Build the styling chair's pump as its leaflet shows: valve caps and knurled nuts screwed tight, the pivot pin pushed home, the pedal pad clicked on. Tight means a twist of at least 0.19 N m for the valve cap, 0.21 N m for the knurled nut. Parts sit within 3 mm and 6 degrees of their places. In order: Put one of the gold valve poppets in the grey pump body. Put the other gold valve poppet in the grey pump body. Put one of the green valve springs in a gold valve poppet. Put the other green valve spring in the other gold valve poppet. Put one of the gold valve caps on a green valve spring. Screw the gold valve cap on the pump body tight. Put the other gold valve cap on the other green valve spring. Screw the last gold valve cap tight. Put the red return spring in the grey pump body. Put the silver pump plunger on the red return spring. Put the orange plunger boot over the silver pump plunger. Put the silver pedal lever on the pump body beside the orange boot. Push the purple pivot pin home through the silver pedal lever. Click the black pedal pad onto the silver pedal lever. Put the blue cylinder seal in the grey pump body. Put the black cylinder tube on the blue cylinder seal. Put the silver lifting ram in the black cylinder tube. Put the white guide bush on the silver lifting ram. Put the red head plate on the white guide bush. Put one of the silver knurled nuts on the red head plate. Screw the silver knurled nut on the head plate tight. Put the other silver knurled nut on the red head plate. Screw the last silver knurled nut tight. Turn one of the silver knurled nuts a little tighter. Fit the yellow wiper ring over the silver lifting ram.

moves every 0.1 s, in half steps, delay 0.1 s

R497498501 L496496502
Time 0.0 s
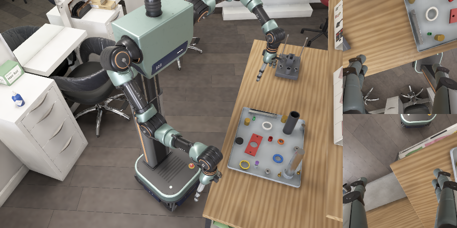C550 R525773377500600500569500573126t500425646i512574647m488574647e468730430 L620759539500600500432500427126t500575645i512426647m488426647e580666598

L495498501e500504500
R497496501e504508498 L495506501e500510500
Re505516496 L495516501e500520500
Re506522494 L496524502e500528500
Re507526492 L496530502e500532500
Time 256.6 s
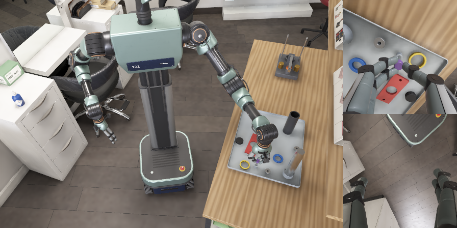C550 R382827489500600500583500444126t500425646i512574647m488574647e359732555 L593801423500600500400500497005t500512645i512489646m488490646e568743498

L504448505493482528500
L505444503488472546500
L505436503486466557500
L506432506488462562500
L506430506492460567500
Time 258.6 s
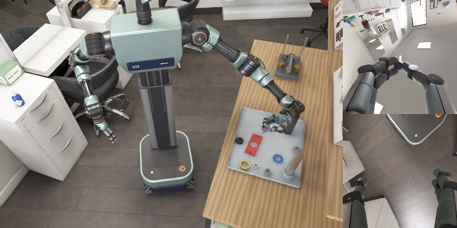C550 R382827489500600500583500444126t500425646i512574647m488574647e359732555 L597743430430472434572475435005t500512645i512489646m488490646e588729521

L517506547520490574500
L512514539519492571500
L506528526518494573500
L499542513516496573500
L497550505515496575500
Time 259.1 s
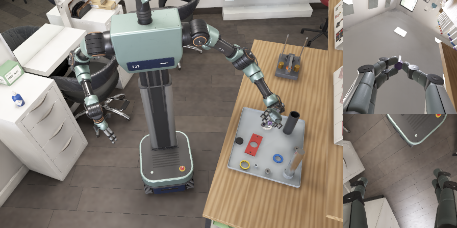C550 R382827489500600500583500444126t500425646i512574647m488574647e359732555 L602748440464449422571538441005t500512644i512489646m488490646e584733537

L495554501515498575500
L493552500513498574500
L492552502512498576500
L494550503508498574500
L495552501507498576500
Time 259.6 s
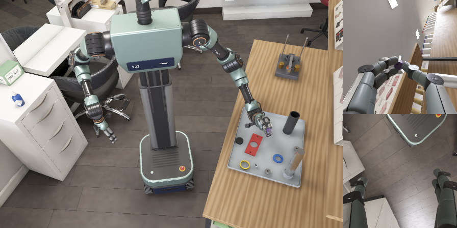C550 R382827489500600500583500444126t500425646i512574647m488574647e359732555 L601762440504447415528582450005t500512644i512489646m488490646e572743544

L496552500505498576500
L496552500503498575500
L496550500501498574500
L496550500501496574500
L497548501499494575500
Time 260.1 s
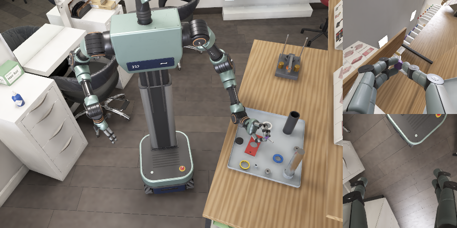C550 R382827489500600500583500444126t500425646i512574647m488574647e359732555 L601777440538465415467581452005t500512644i512489646m488490646e561749549

L497546501495494573500
L497548501493492572500
L497544501494492568500
L498534499495494553500
L498524499497496537500
